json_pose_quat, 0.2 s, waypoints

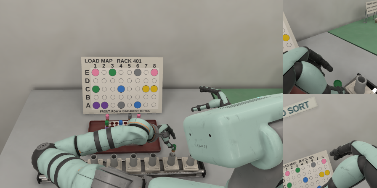R 412 45 392, 30 88 -37, 95 -26 16, 81, tips 13 -10 103, 18 89 104, 3 90 105. L 393 102 182, -3 -64 -77, -100 4 0, 23, tips 13 -15 105, 12 -64 105, 6 -37 62. Camera -219 154 883, 78 10 -62, 17 -98 5
{"right": {"position": [0.412, 0.045, 0.392], "rotation": [0.288, -0.628, -0.537, -0.484], "gripper": 0.081, "thumb": [0.013, -0.010, 0.103], "index": [0.018, 0.089, 0.104], "middle": [0.003, 0.090, 0.105]}, "left": {"position": [0.393, 0.102, 0.182], "rotation": [0.245, 0.652, -0.678, 0.234], "gripper": 0.023, "thumb": [0.013, -0.015, 0.105], "index": [0.012, -0.064, 0.105], "middle": [0.006, -0.037, 0.062]}}

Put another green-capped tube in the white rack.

{"right": {"position": [0.412, 0.046, 0.392], "rotation": [0.288, -0.628, -0.536, -0.485]}, "left": {"position": [0.391, 0.098, 0.174], "rotation": [0.245, 0.652, -0.678, 0.235], "thumb": [0.013, -0.014, 0.104], "middle": [0.006, -0.036, 0.062]}}
